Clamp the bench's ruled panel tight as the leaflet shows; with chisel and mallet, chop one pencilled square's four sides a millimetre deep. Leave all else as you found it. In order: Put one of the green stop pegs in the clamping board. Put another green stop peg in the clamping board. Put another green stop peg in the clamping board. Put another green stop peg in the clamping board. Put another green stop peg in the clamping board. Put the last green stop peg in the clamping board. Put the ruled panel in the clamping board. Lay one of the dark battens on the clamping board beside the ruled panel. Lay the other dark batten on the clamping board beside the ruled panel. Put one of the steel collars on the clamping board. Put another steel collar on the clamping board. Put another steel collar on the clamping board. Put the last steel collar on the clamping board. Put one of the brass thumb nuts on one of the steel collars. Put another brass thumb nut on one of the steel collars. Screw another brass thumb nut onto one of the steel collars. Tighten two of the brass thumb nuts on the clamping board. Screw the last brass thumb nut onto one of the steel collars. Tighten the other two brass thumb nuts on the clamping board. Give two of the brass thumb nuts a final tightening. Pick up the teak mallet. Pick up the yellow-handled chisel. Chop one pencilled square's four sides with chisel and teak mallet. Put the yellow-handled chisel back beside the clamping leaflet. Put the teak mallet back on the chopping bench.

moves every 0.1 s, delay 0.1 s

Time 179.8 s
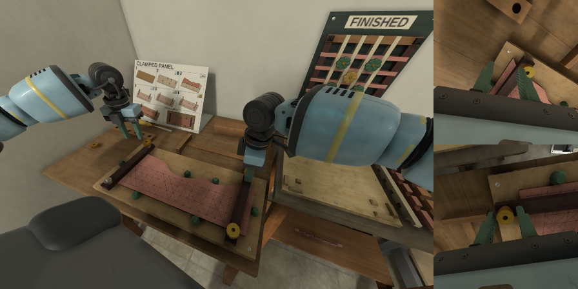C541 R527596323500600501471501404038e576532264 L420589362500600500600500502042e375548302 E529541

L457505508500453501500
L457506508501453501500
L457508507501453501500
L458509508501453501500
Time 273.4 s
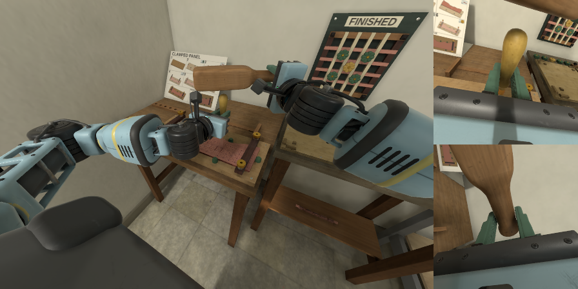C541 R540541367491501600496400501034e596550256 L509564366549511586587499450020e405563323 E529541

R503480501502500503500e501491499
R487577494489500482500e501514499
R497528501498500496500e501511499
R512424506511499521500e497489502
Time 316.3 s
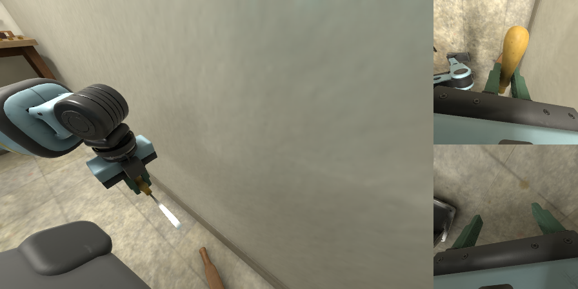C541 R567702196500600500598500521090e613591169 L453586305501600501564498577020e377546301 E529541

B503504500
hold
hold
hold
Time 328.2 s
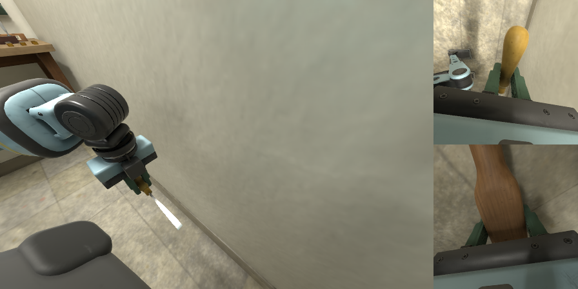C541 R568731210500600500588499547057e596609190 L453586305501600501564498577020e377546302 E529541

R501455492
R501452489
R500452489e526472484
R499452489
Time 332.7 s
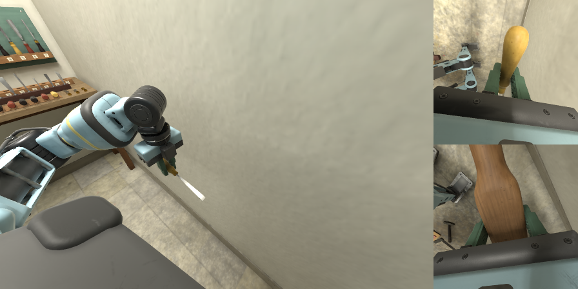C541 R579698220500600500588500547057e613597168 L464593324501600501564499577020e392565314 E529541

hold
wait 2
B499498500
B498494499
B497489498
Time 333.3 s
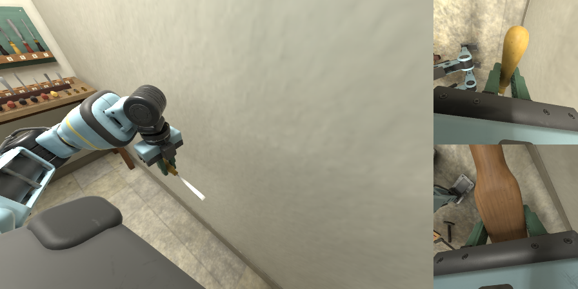C542 R579698220500600500588500547057e613597168 L464593324501600501564499577020e392565314 E529541

B496485498
B495482497
B494479497
B493476496
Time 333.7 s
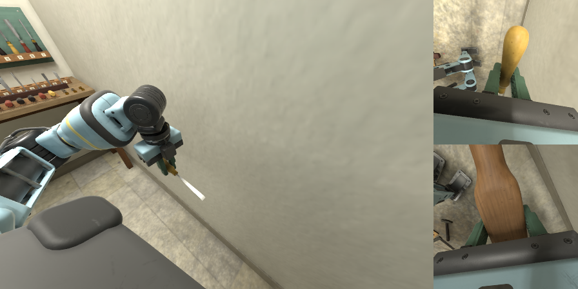C541 R579698220500600500588500547057e612597169 L464593324501600501564499577020e391565315 E529541

B492473496
B491470495
B491468495
B490466495
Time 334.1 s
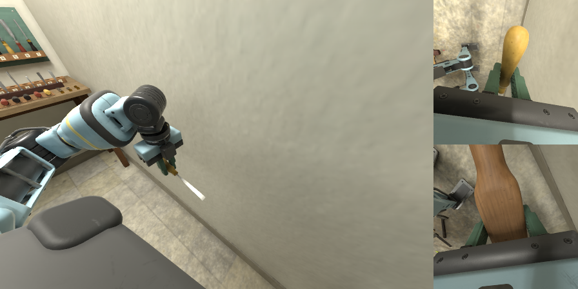C541 R579698220500600500588500547057e613597168 L464593324501600501564499577020e392565314 E529541

B490464495
B489463494
B489462494
B489461494
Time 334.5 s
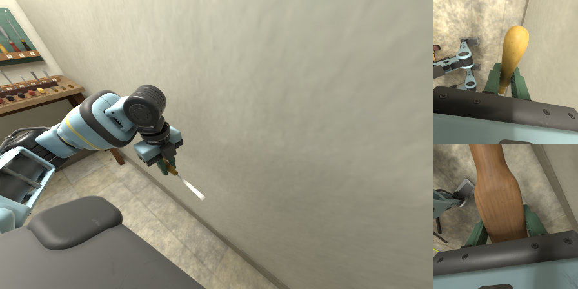C541 R579698220500600500588500547057e611597170 L464593324501600501564499577020e390565316 E529541

B489461494
B489461494
B489462494
B489463494
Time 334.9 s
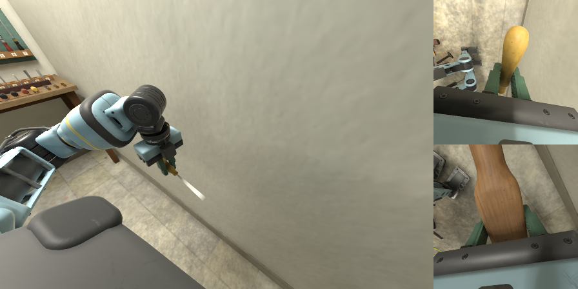C541 R579698220500600500588500547057e611597170 L464593324501600501564499577020e390565316 E529541

B489465495
B490466495
B491468495
B492470495
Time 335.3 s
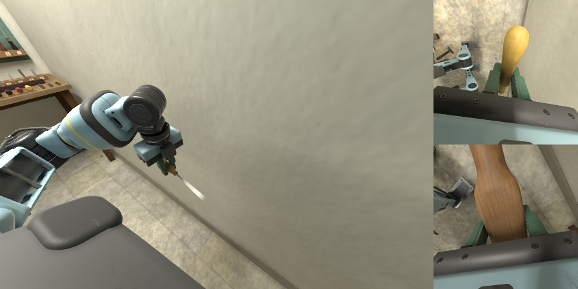C541 R579698220500600500588500547057e613597168 L464593324501600501564499577020e392565315 E529541

B492473496
B493476496
B494479497
B495482497
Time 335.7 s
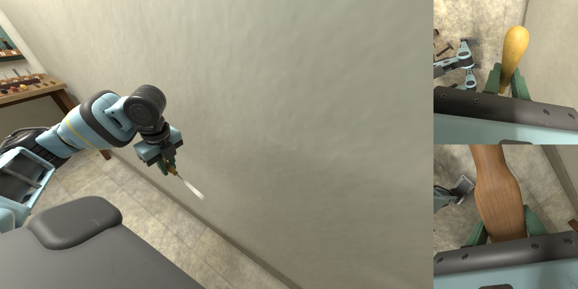C541 R579698220500600500588500547057e612597169 L464593324501600501564499577020e391565315 E529541

B496486498
B497490499
B498494499
B499497499
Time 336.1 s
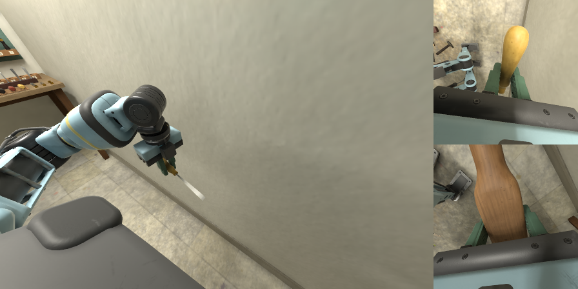C541 R579698220500600500588500547057e613597168 L464593324501600501564499577020e391565315 E529541

B498497495
B496495485
B492491473
B489486462
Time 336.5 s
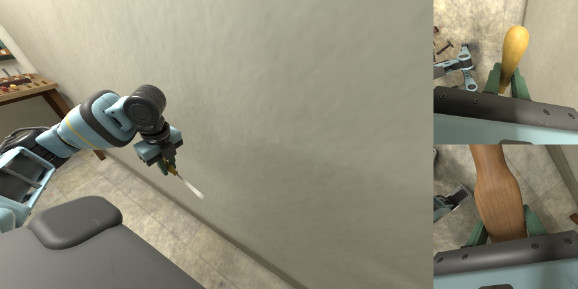C542 R579697220500600500588500547057e613597169 L464593324501600501564499577020e390565314 E529541

B486482451
B483479442
B480477435
B478475429
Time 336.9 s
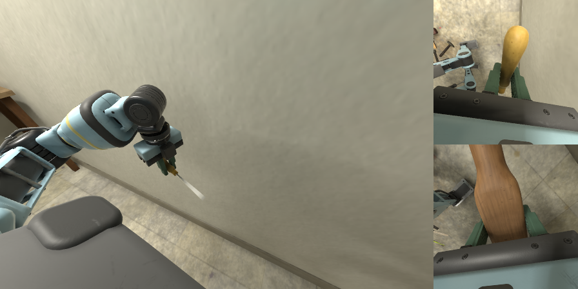C542 R579698220500600500588500547057e613597168 L464593324501600501564499577020e392565314 E529541

B477474425
B476473422
B476473422
B476474422
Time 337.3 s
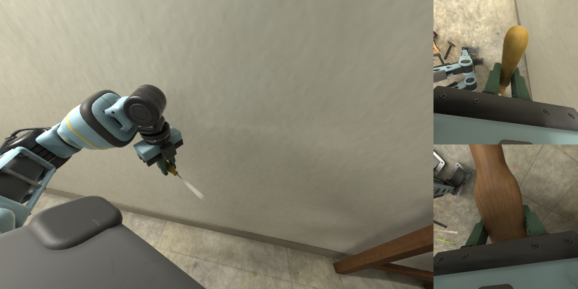C541 R579698220500600500588500547057e613597168 L464593324501600501564499577020e392565314 E529541

B477475426
B479476431
B481478437
B484481445
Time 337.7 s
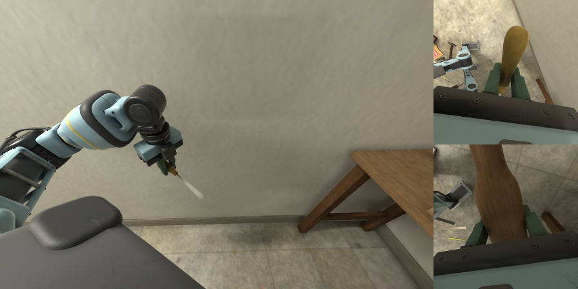C541 R579698220500600500588500547057e613597172 L464593324501600501564499577020e388565314 E529541

B487484455
B490488465
B493492476
B497496488
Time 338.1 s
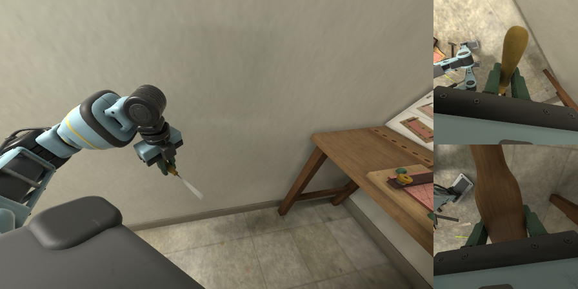C541 R579698220500600500588500547057e613597168 L464593324501600501564499577020e392565315 E528541

B500498493
B502496488
B504493475
B505490462
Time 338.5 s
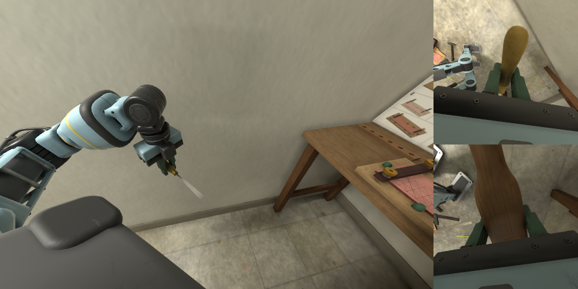C542 R580697220500600500588500547057e613597169 L464593324501600501564499577020e391565313 E529541

B507487450
B508484440
B509482433
B510480428
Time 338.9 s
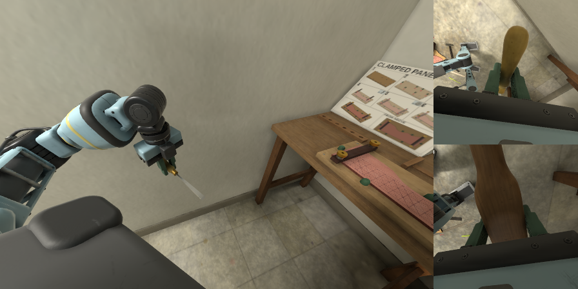C542 R579697220500600500588500547057e613597171 L464593324501600501564499577020e388565312 E529541

B510480424
B510480423
B510480425
B510481429
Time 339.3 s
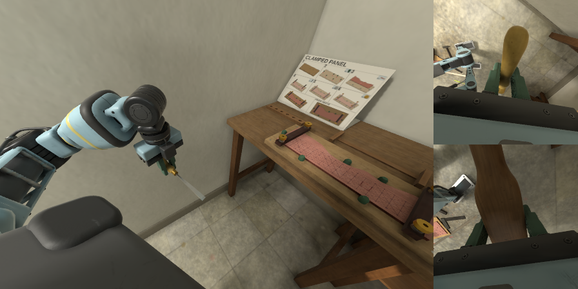C541 R579698220500600500588500547057e613597171 L464593324501600501564499577020e387565312 E529541

B509482434
B508484442
B507487451
B505491463
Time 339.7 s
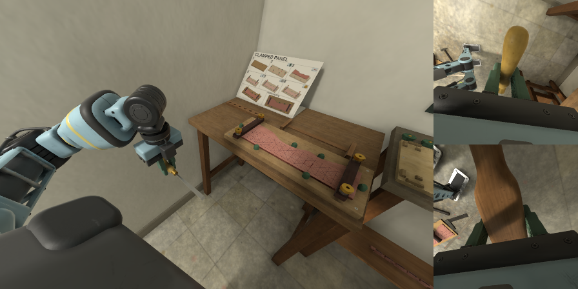C541 R579698220500600500588500547057e612597170 L464593324501600501564499577020e389565313 E528541

B503494475
B502497488
hold
hold
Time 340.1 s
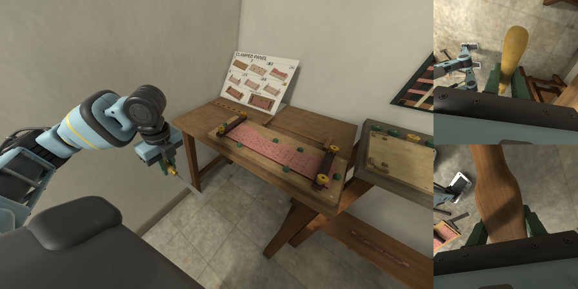C541 R579698220500600500588500547057e613597168 L464593324501600501564499577020e392565315 E528541

hold
hold
hold
R504484502500504500500
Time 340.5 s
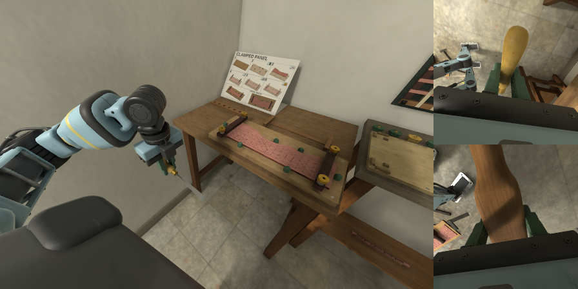C541 R579698220500600500588500547057e613597168 L464593324501600501564499577020e392565314 E529541

R508467505500509500500
R511455507500513500500
R513449508500515500500
R514447508500515500500
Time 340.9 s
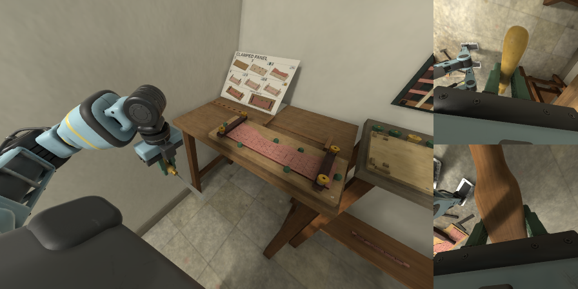C541 R583683222500600500594500533057e616591166 L464593324501600501564499577020e392565314 E529541

R514446509500515500500
R513447508500515500500
R514447508500515500500
R514447508499516500500
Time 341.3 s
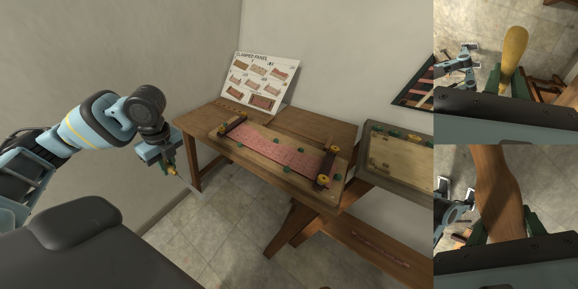C541 R590657226500600500600500507057e623576162 L464593324501600501564499577020e392565314 E529541

R514447509499516500500
R513447509500515500500
R513447510500515500500
R513447512500515500500
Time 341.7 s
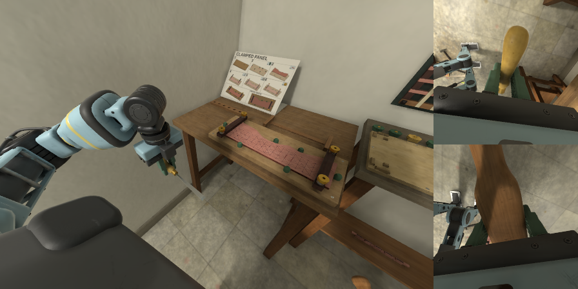C541 R595634230500600500599500484057e626565161 L464593324501600501564499577020e392565314 E529541

R513449514500516500500e505485505
R510456514500516500500e505490507
R508462513500516500500 L502499502
R507465514500517500500 L511495510e512495509
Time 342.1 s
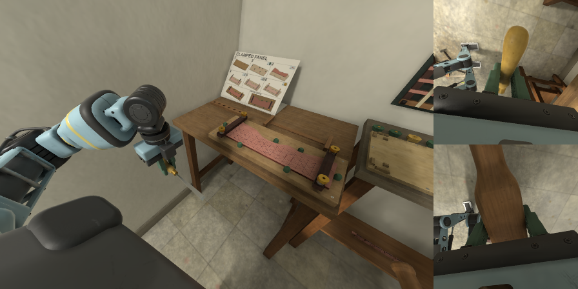C541 R599617235500600500593500463057e627561163 L464593324501600501564499577020e392565314 E529541

R508466515500517500500 L522490520e521491516
R507467516500516500500 L532486530499500499500e531484521
R507468516500516499500 L537485535e536477522
R506469517500517499500 L539486537e537474520
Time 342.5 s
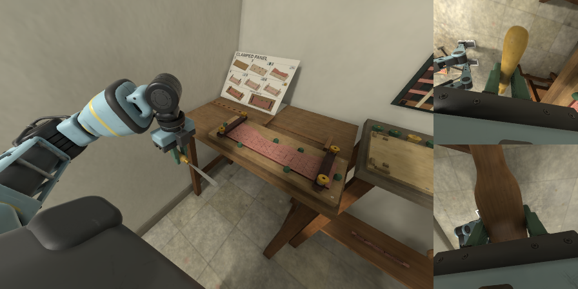C541 R602602241500600500581500441057e629562170 L475588334501600499564500577020e400561320 E529541

R506469519500517500500e504499525 L540487538e539472518
R506472520500517500500e504492525 L540489539500499499500e540476515
R507475522500516500500e504487524 L541490539e544484512
R506477524501516500500e503485524 L541492539500500498500
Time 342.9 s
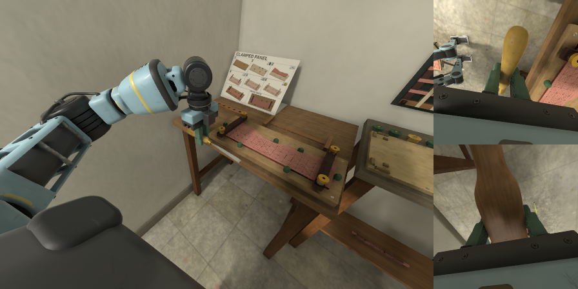C541 R605590250500600499563500422057e630562181 L492583350502600498563500577020e417551328 E529541

R506480525501517500500e502484524 L541494538
R506483525500516500500e502484521 L539497536
R506486525500515500500e500485522 L537499535
R506489526500515500500e499483522 L533499531500500499500
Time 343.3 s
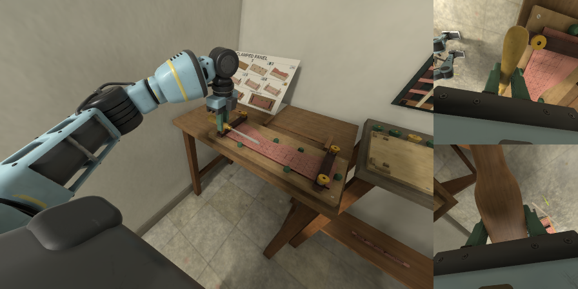C541 R608581262500600499540500408057e631553193 L511581368503600498563500577020e445545330 E529541

R507491529500516500500e498481523 L528500527
R507493532501516500500e497480523 L518502517
R507494534501516499500e496482523 L508500507
R507496534500517499500e494487527
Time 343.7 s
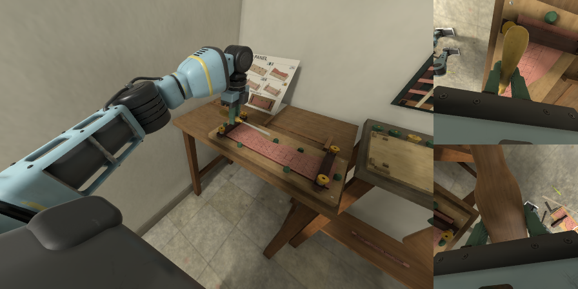C541 R611579273499600500519500402057e631548201 L519581375504600497563500577020e459542328 E529541

R506497535500517500500e492493530
R507498536501516500500e491496529
R508499536501516500500e489496531
R507499535500517499500e487496532
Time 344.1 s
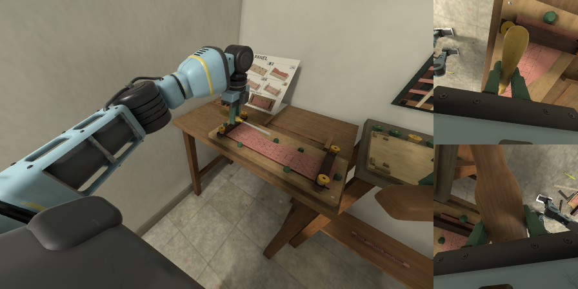C541 R614578289500600500494500400057e627543213 L519581376504600498563499577020e459542328 E529541

R506498536500517499500e485497531
R507499536500516500500e483496532
R508499536501516500500e481496533
R508499536501517499500e478495534
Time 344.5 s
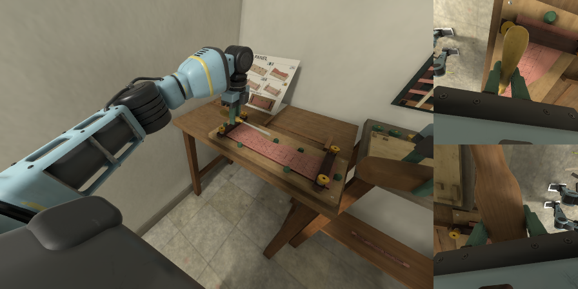C541 R618578304500600499469499405057e621542228 L519581376504600498563499577020e460542328 E529541

R507498536501517500500e474493536
R506499532500515500500e472492532
R505499527500512500500
R503499517500507499500
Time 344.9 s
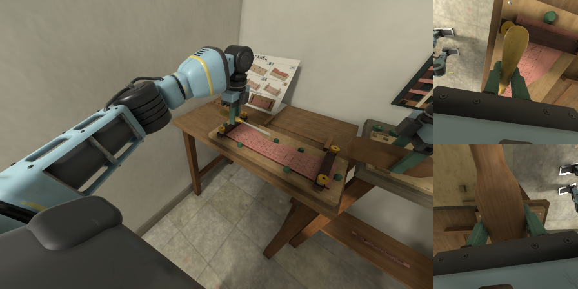C541 R621578318500600499447499415057e610539242 L519581375504600498563499577020e460542328 E529541

R501499507501503499500
hold
hold
hold
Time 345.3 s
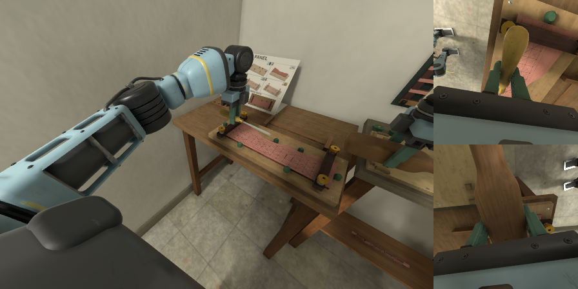C541 R621578322500600500443501418057e605538247 L519581376504600498563499577020e459542328 E529541

hold
hold
R499498499 L499499500
hold
L499500500
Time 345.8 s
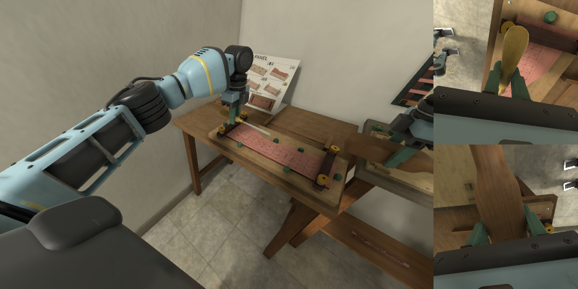C541 R621578321500600500443500418057e605538247 L519581376504600498563499577020e459542328 E529541

hold
hold
B501501500
B506503500
R499499500 B514506500
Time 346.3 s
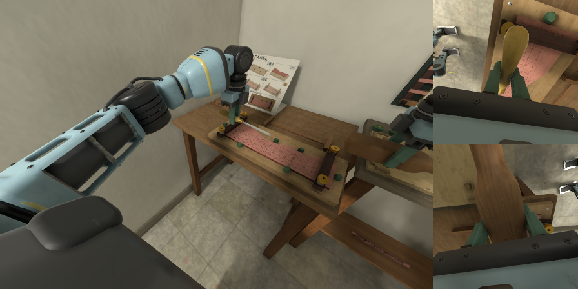C541 R621578321500600500443501418057e605538247 L519581376504600498563499577020e459542328 E529541

B524510499
B533514498
L500501502 B541518498
B547521498
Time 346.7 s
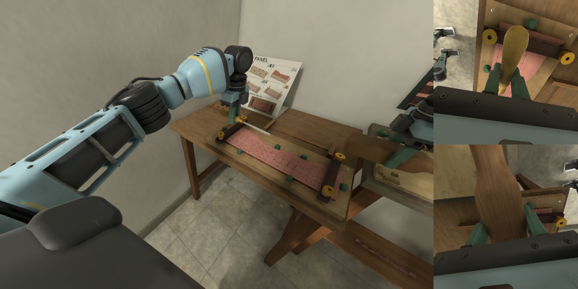C541 R621578321500600501443501418057e606538247 L519581376504600498563499577020e459542328 E529541

B553523498
B557525498
B561526498
B563527497
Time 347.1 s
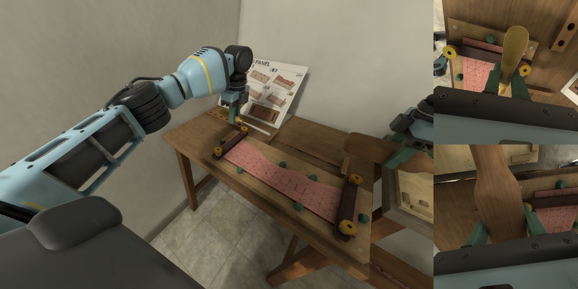C541 R621578321500600500443501418057e605538244 L519581376504600498563499577020e459542324 E529541

B563527497
B562527497
B559526498
B556525498
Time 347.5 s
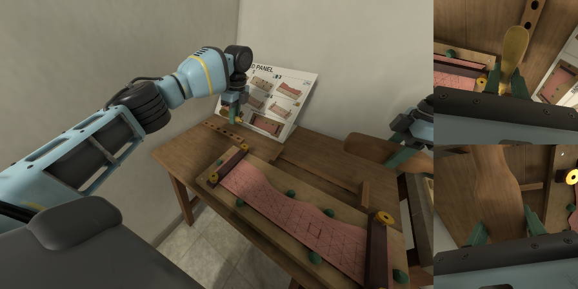C542 R621578321500600500443500418057e606538247 L519581376504600497563499577020e459542328 E529541

B551523498
B546520498
B539516498
B531513499
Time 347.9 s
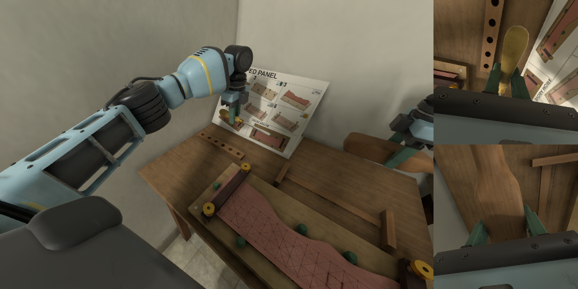C542 R621578321500600500443500418057e606538246 L519581375504600497563500577020e459542327 E529541

B522510499
B513506499
hold
hold
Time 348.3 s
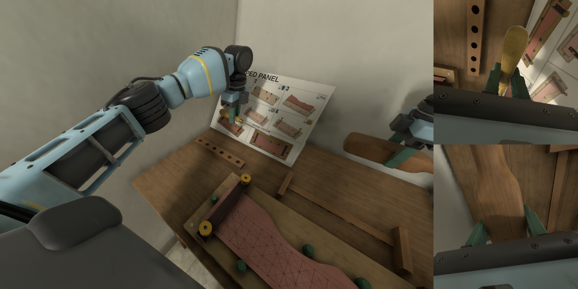C542 R621578321500600500443500418057e606538246 L519581375504600497563500577020e459542327 E529541

R499511498 B500500500
R499526500
R499538502
R499539502
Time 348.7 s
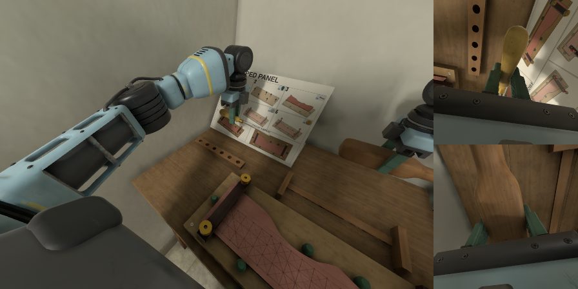C541 R621586321501600500443500418057e607541246 L519581376504600498563499577020e459542328 E529541

R498539500
R498537500
R498530501
R499520501
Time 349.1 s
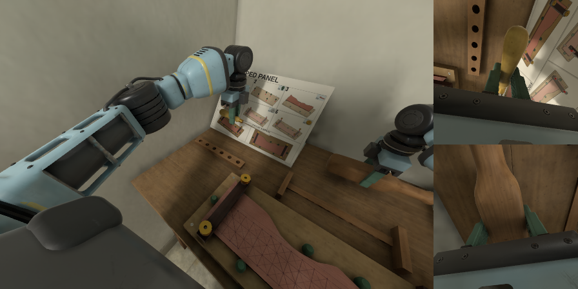C541 R620604322500600500443500418057e607552246 L519581376504600498563499577020e459542328 E529541

R499513500e500504500
R500509499e501501499
R500504499
R500500500500499501500
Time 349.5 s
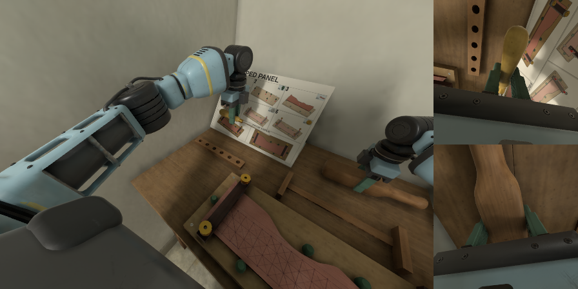C541 R620609322501600500443501418057e607554246 L519581376504600498563499577020e459542328 E529541

hold
R499499500500500500500
hold
hold
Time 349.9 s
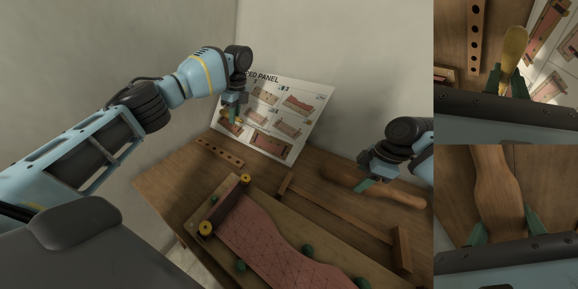C541 R620609322500600500444500417057e607554246 L519581376504600498563499577020e459542328 E529541

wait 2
R501498499
hold
R501498500
hold
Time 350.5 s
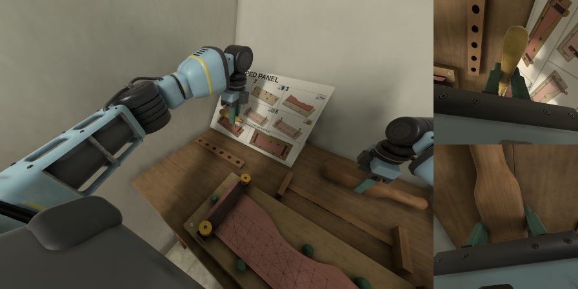C541 R620609322500600500444500417057e607554246 L519581376504600498563499577020e459542328 E529541

hold
hold
R500500499
R500501499
hold
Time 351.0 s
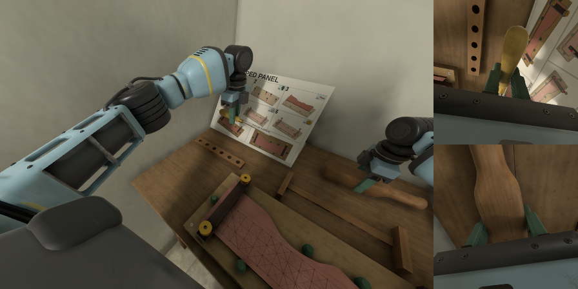C541 R621609322500600500444500417057e607554246 L519581376504600498563499577020e459542328 E529541

hold
R500502500500500500523
hold
hold
hold
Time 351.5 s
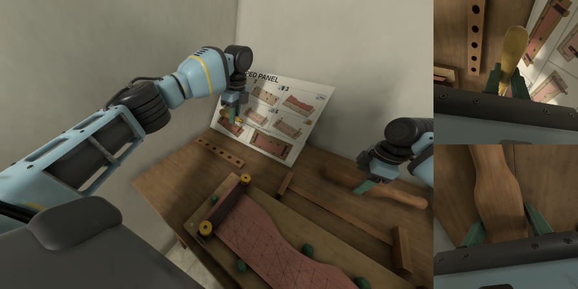C541 R621610322501600500444501417080e607554246 L519581376504600498563499577020e459542328 E529541

R500492500
R500477500
R501466499500498500500
R502465498500494500500
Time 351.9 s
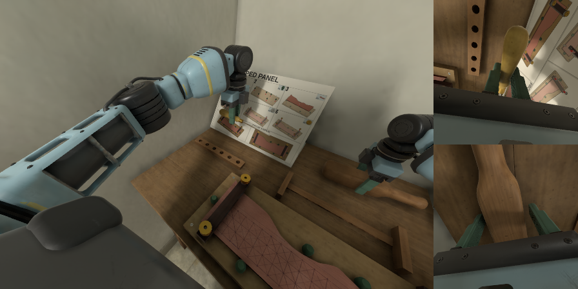C541 R621603322500600500444500417080e608550245 L519581376504600498563499577020e459542328 E529541

R505473496500486500500
R507485495500475500500
R510493493500465500500
R513495492500458500500e506494493
